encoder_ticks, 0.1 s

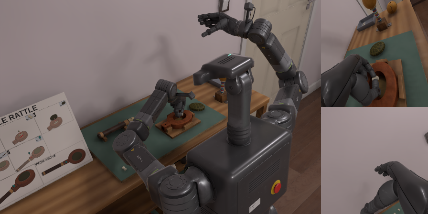R joints 84 70 -19 119 -111 71 -78, 469 -297 463, 64 72 -25, 77 -61 20, 96, tips 15 -12 123, 21 106 124, 4 106 125, -13 107 122, -28 104 102. L joints 84 -7 -69 68 66 -69 9, 504 -214 54, -5 -2 -100, -46 89 1, 0, tips 18 -35 106, 19 -55 108, 6 -45 63, -10 -43 56, -22 -42 51. Torso joints 210. Base. Camera -379 615 950, 64 -51 -57, -65 -76 -3
3003,2839,1836,3406,781,2855,1165,96,15,-12,123,21,106,124,4,106,125,-13,107,122,-28,104,102,2999,1965,1267,2827,2800,1265,2146,0,18,-35,106,19,-55,108,6,-45,63,-10,-43,56,-22,-42,51,210,0,0,2048

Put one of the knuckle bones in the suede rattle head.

3004,2838,1836,3406,781,2856,1165,96,15,-12,123,21,106,124,4,106,125,-13,107,122,-28,104,102,3003,1963,1255,2819,2808,1282,2143,0,18,-39,103,20,-48,104,6,-44,64,-10,-43,56,-22,-42,52,210,0,0,2048
